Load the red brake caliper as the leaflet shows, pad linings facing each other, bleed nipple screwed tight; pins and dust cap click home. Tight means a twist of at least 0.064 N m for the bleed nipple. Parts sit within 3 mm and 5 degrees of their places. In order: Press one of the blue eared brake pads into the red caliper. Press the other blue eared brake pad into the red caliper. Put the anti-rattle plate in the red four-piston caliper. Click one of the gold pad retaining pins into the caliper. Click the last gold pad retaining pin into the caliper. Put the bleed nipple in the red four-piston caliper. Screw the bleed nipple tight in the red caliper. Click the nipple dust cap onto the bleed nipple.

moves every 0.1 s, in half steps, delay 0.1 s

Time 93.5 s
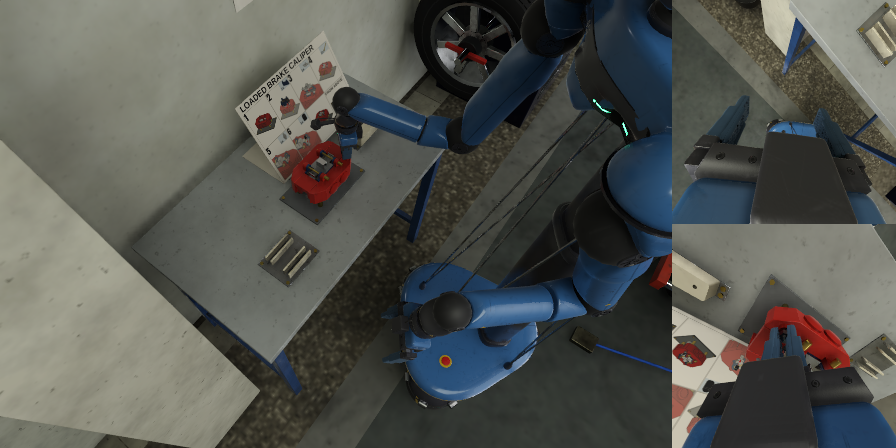C561 R502789468500600500517500401011e578736443 L525772320452588501501500600094e631733334

R503498501500500500509
hold
hold
R500500500
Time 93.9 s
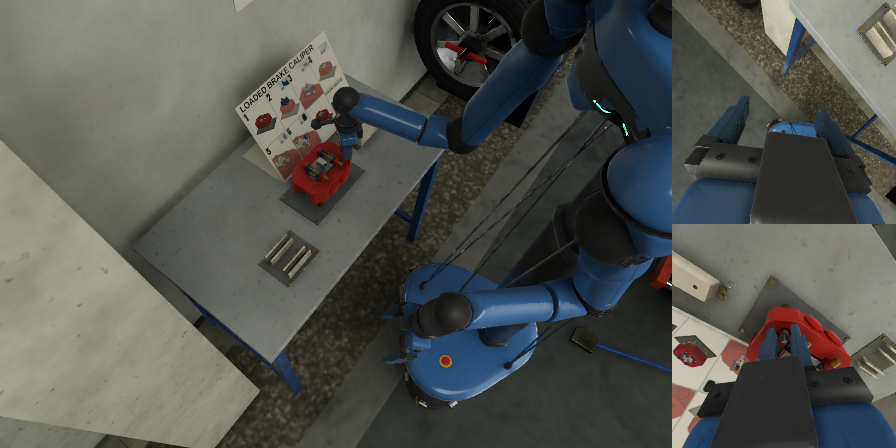C561 R502789468500600500517500401020e578736443 L525772320452588501501500600094e631733334

hold
R499500498500476500500
R499500498500434500500
R500500500500404500500
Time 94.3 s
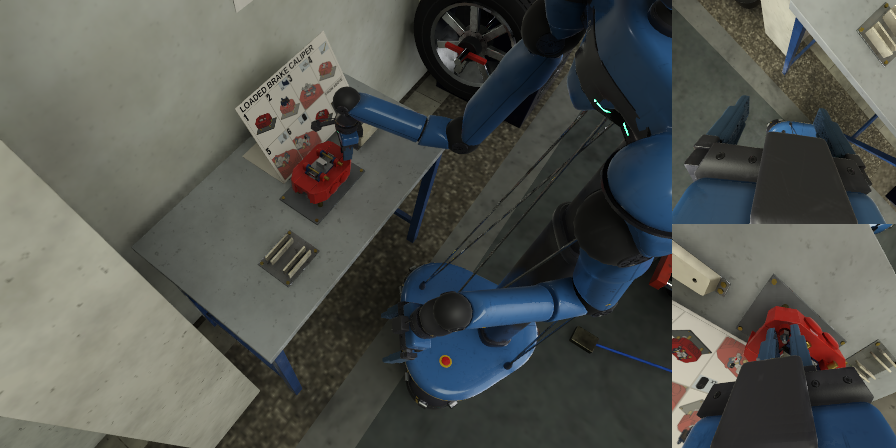C561 R502789468500600500530500405020e578736443 L525772320452588501501500600094e631733334

R500498500500394500500
R500498500500394500500
R500500500500394500500
R500500500500394500500
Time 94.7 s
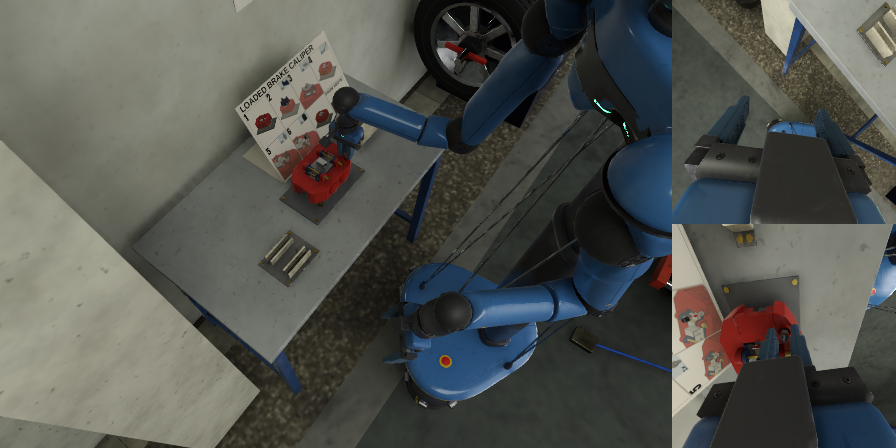C561 R502789468500600500589500455020e578736443 L525772320452588501501500600094e631733334

R500500500500394500500
R500500500500394500500
R502500499500394500500
R502498499500394500500
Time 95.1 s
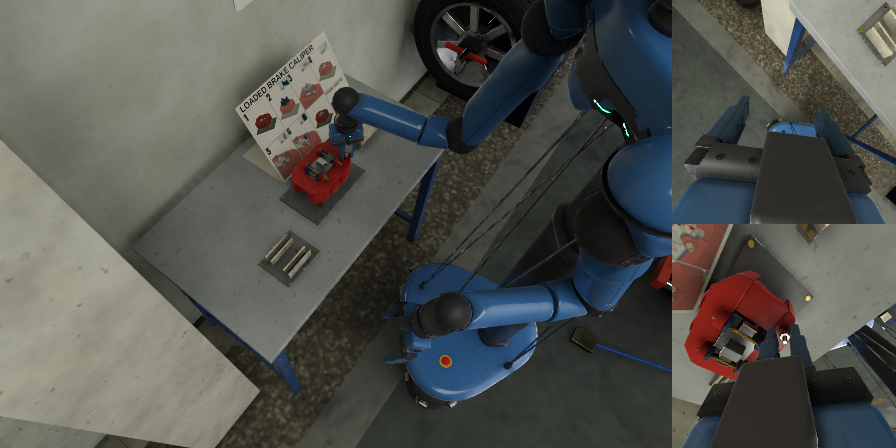C561 R502789468500600500594500533020e578736443 L525772320452588501501500600094e631733334

R500498500500394500500
R500500500500394500500
R500500500500394500500
R500500500500394500500
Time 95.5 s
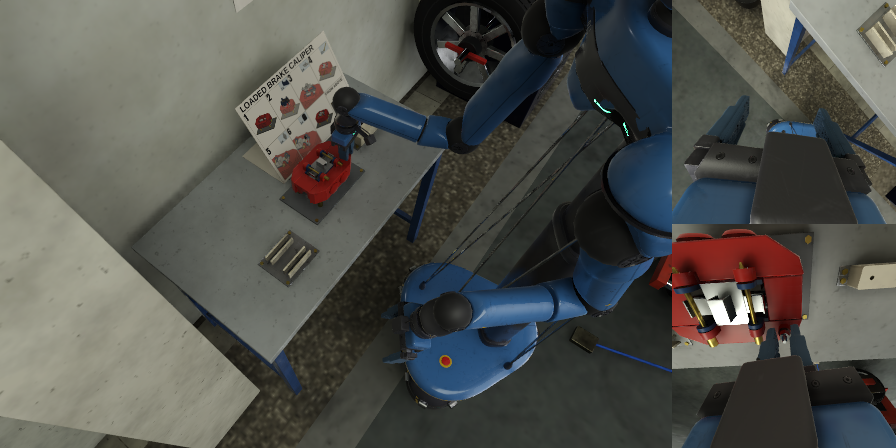C561 R502789468500600500541500591020e578736443 L525772320452588501501500600094e631733334

R500500500500394500500
R500500500500394500500
R500498500500394500500
R500498500500394500500
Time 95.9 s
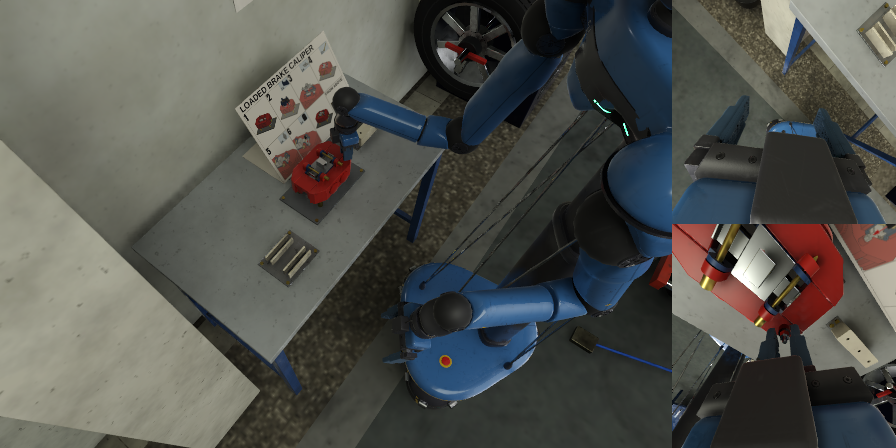C561 R502789468500600500463500593020e578736443 L525772320452588501501500600094e631733334

R500500500500396500500
R500500500500394500500
R500500500500394500500
R500500500500394500500
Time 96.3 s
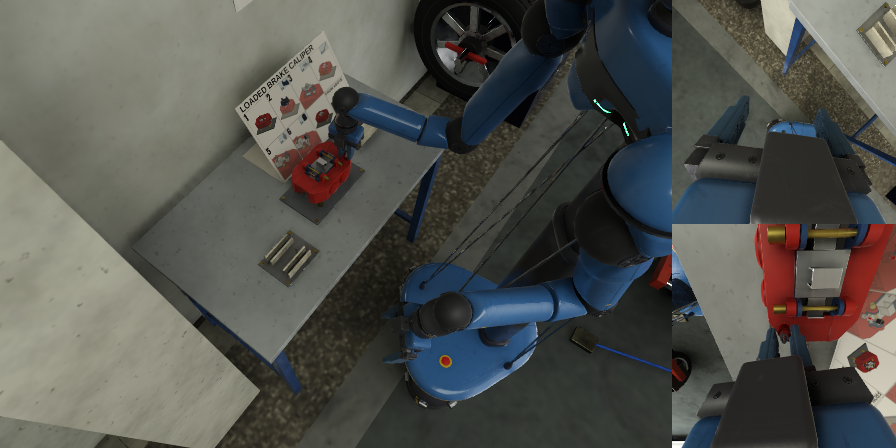C561 R502789468500600500407500538020e578736443 L525772320452588501501500600094e631733334

R500500500500394500500
R500498500501394502500
R502498499501394502500
R503500501500418500500
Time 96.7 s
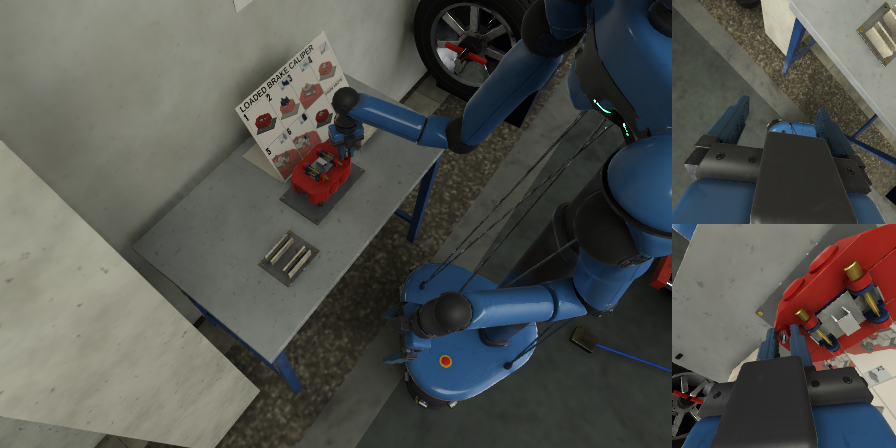C561 R502789468500600500409500459020e578736443 L525772320452588501501500600094e631733334

R501500502500462500500
hold
R500500500500500500500
R500500500500500500480
hold
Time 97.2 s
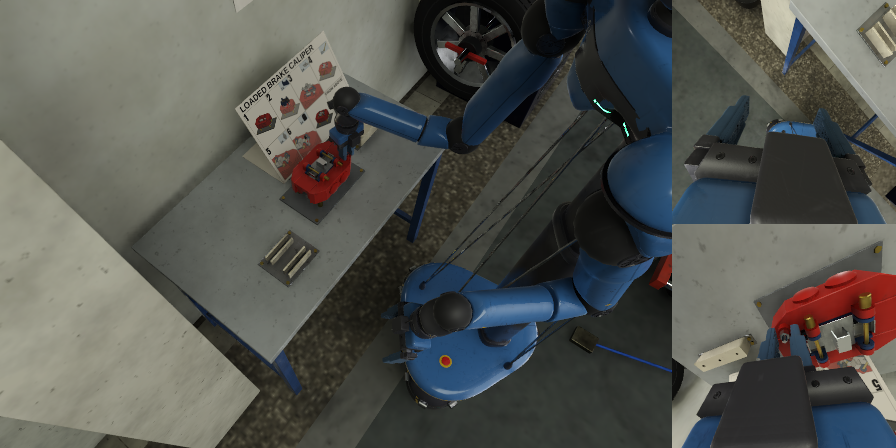C561 R502789468500600500423500436020e578736443 L525772320452588501501500600094e631733334

hold
hold
hold
hold
R502498499500524500500
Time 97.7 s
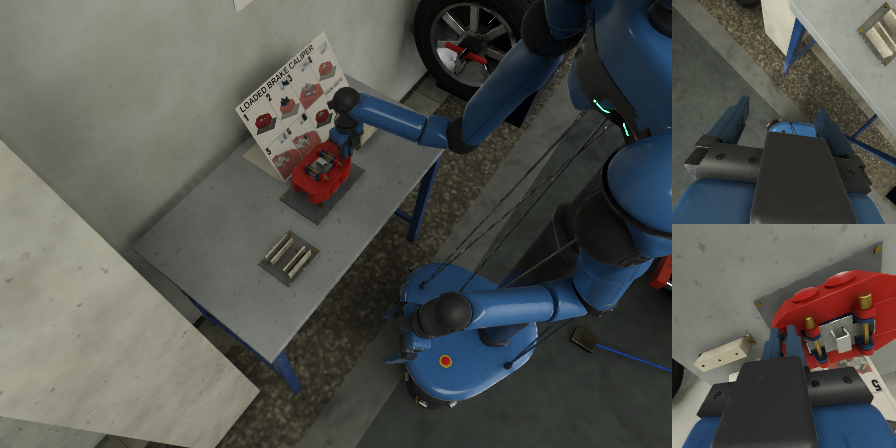C561 R502789468500600500423500436011e578736443 L525772320452588501501500600094e631733334

R502498499500568500500
R502498499500596500500
R500498500500604500500
R500498500500606500500
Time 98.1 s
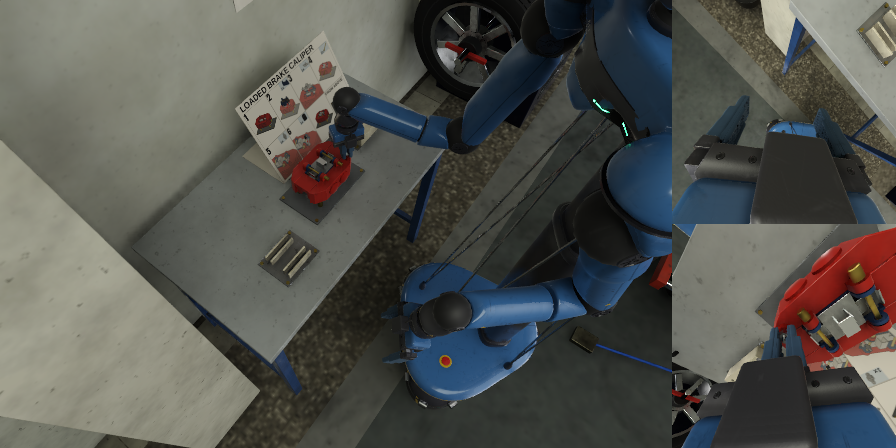C561 R502789468500600500403500475011e578736443 L525772320452588501501500600094e631733334

R500498500500606500500
R500498500500606500500
R500498500500606500500
R500498500500606500500
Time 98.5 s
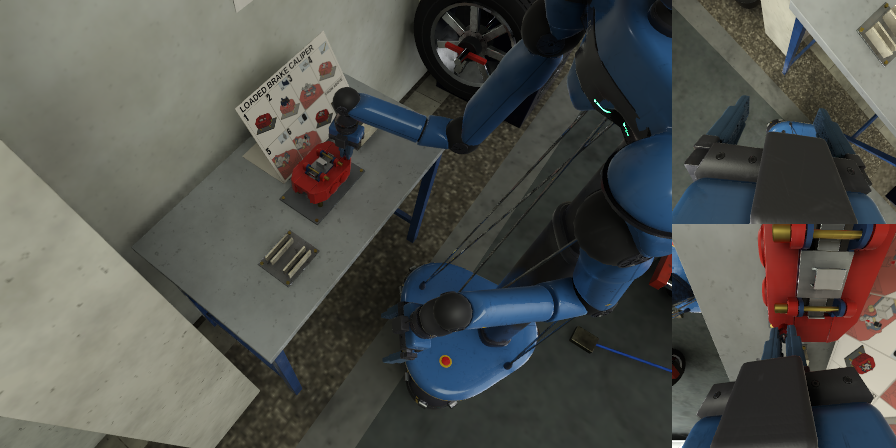C561 R502789468500600500415500552011e578736443 L525772320452588501501500600094e631733334

R500498500500606500500
R500498500500606500500
R500498500500606500500
R500498500500606500500
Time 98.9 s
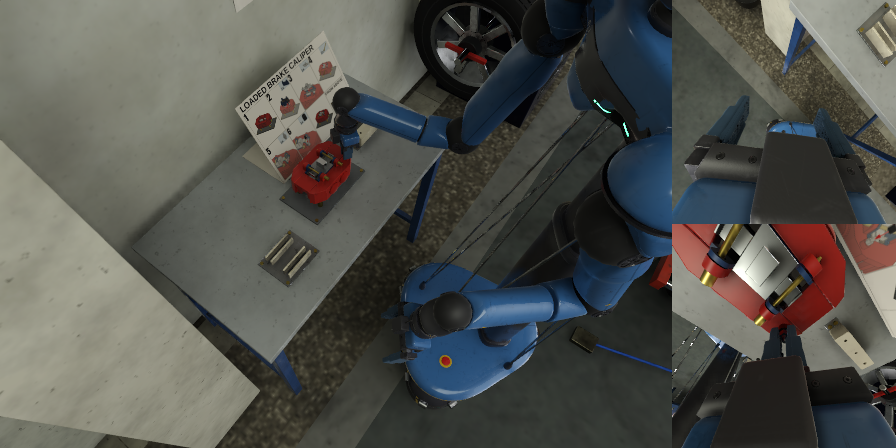C561 R502790468500600500478500598011e578736443 L525772320452588501501500600094e631733334

R500498500500606500500
R498498501501606502500
R498498501501606502500
R498498501500606500500
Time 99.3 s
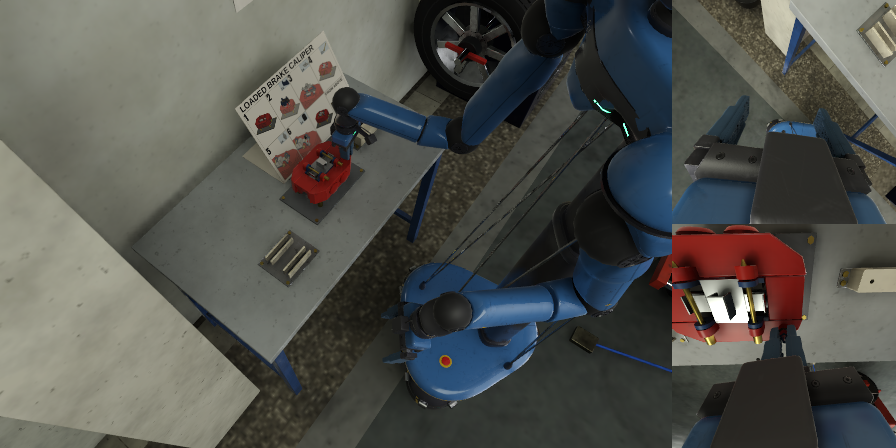C561 R502790468500600500555500583011e578736443 L525772320452588501501500600094e631733334

R500498500500606500500
R501498502501606502500
R501498502500606500500
R501498502500606500500
